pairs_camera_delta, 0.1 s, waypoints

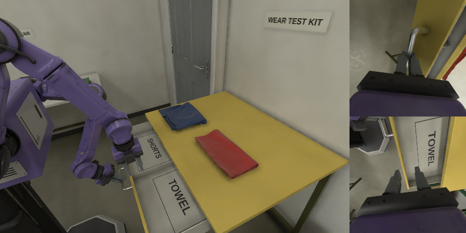R -153 200 692, 14 82 55, 90 -33 27, 38. L -267 317 921, 67 44 60, 62 -77 -12, 12. Base. Camera 1502, -8 -84 -53

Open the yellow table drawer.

R: position x=+1 y=+0 z=+0 | L: position x=-12 y=+6 z=-4 rotation rx=+0.2 ry=+0.1 rz=+0.7 grip=-12 | base forward=+0 left=+0 turn_left=+0.0
